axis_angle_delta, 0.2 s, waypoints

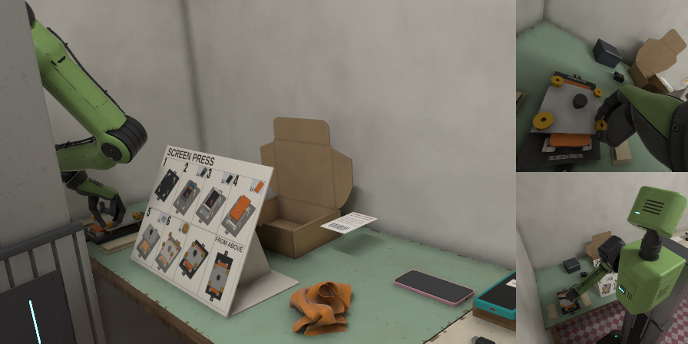R 190 -390 50, 1 1 -100, -58 -81 -1, 15, tips 11 33 123, 25 61 125, 6 65 125, -10 42 57. Base. Camera -1096 345 528, 66 -70 -26, -74 -66 -10

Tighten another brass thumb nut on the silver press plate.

position: -0.1 0.1 0.0; rotation: -0.30 0.08 -0.95 5.8; gripper: 0.0; thumb: 0.9 2.8 -1.1; index: -0.3 -1.3 -0.5; middle: -0.1 -1.5 -0.6; ring: 0.0 0.1 -0.1
base: 0.0 0.0 0.0
